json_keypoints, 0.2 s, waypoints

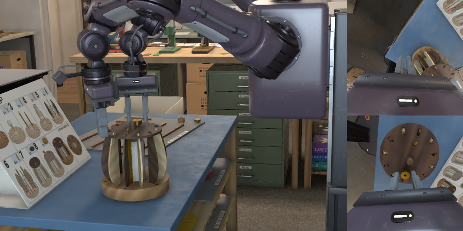R 454 -25 193, 0 0 -100, 93 37 0, 33. L 464 211 220, -2 -6 -100, 54 -84 4, 8. Base. Camera -27 1445 574, 24 -94 -24, -97 -24 -4
{"right": {"points": [453.8, -24.9, 313.3, 429.8, -34.5, 193.1, 478.7, -15.1, 193.4]}, "left": {"points": [466.2, 218.5, 339.9, 471.7, 199.2, 220.7, 456.4, 222.8, 219.5]}, "base": [0.0, 0.0, 0.000]}

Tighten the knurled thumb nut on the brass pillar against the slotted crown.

{"right": {"points": [453.9, -25.0, 312.7, 436.6, -44.5, 192.6, 471.7, -5.3, 192.7]}, "left": {"points": [466.4, 218.1, 339.4, 472.2, 198.6, 220.2, 456.4, 223.0, 219.0]}, "base": [0.0, 0.1, 0.000]}
